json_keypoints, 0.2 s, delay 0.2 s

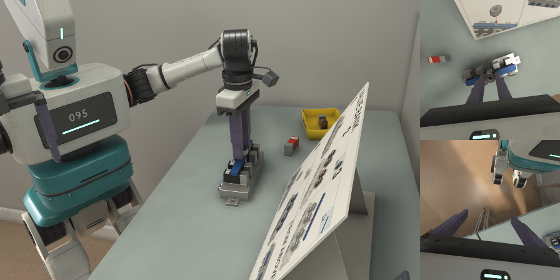R 340 -190 193, 0 0 -100, 0 100 0, 128. L 472 264 82, 0 0 -100, 34 -94 0, 29. Base. Camera 1043 -260 532, -70 53 -47, 64 76 -9
{"right": {"points": [340.2, -190.4, 313.1, 340.2, -264.3, 193.1, 340.2, -116.3, 193.2]}, "left": {"points": [472.1, 264.2, 202.1, 480.0, 240.8, 82.1, 463.3, 286.8, 82.0]}, "base": [0.0, 0.0, 0.000]}

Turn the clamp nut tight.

{"right": {"points": [340.1, -190.0, 313.2, 340.1, -264.0, 193.2, 340.1, -116.0, 193.3]}, "left": {"points": [471.0, 265.4, 202.0, 462.6, 234.8, 82.1, 480.7, 295.1, 82.0]}, "base": [-0.1, 0.0, 0.000]}
